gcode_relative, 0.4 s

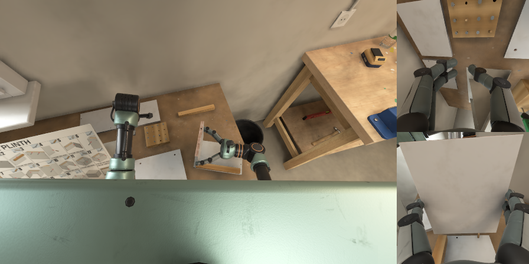R 367 -9 151, 15 99 -1, 99 -15 4, 126, tips 0 -81 142, 12 81 142, -12 81 143. L 461 304 149, 14 28 -95, -97 -13 -18, 19, tips 0 19 146, 12 -18 146, -12 -18 146. Base. Camera 114 1 830, 42 0 -91, 1 -100 0

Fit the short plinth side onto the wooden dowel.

T1 G91 G1 X-0.5 Y1.3 Z-4.2 A0.1 B1.7 C-1.2 S126.1
T2 G91 G1 X0.0 Y0.0 Z0.0 A0.0 B0.0 C0.0 S20.0
